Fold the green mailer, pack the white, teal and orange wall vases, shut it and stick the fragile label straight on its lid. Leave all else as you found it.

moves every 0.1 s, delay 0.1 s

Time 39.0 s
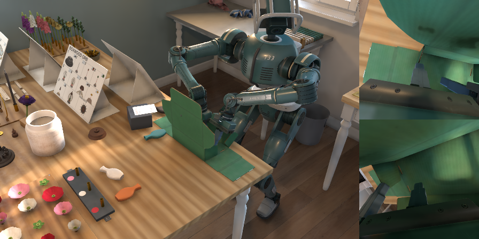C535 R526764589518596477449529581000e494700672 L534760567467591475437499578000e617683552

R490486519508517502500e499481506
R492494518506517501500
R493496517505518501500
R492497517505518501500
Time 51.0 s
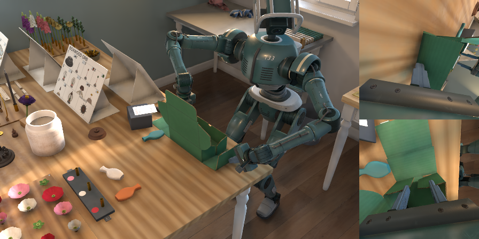C535 R501761618501600500579499562051e489689690 L552770553454567558458426553000e645712545

hold
hold
hold
R498512499502501499500
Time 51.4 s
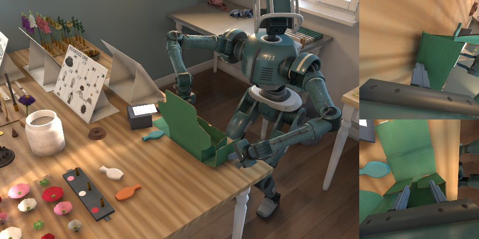C535 R501760618502600500579499562051e489689689 L551767554454567558458426553000e645711545

R498513499504501497500
R497514499504500496500
R497514499504500495500
hold
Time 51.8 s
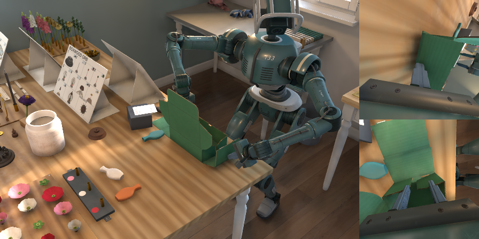C535 R502761618507600505578491561048e490690687 L551767554454567558458426553000e645711545

hold
hold
hold
R497512500501500500493
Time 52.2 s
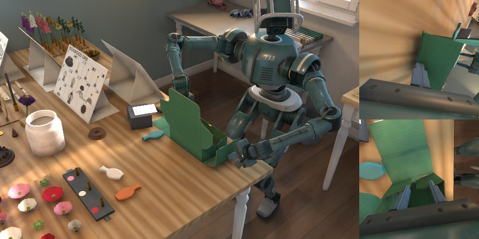C535 R502761618510599507578488561048e490691686 L551767554454567558459426553000e645711545

R498512501
R498512501
hold
R497512500
hold
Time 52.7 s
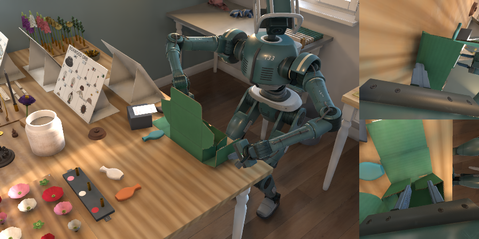C535 R502761618511599508578486562042e490691686 L551767554454567558458426553000e645711545

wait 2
L492500504502500501540
L487499508504500502540
L486498510504500503540
L488498510504500503540
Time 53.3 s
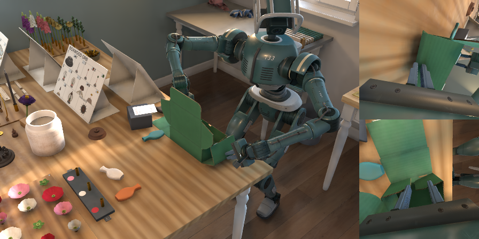C535 R502761618511599508578487561040e490691686 L548766556452564560460423550018e643712545

L489497510502500502540
L489496510501500500537
L489493511499500499500
L489489511
